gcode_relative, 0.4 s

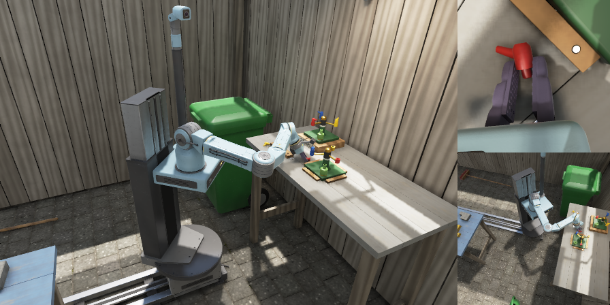R 630 246 15, 57 5 -82, 9 -100 0, 16. Base. Camera 656 -1247 832, -26 84 -48, 96 30 0

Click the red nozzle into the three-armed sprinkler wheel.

G91 G1 X-5.1 Y6.9 Z21.6 A-0.2 B0.6 C-9.1 S0.0
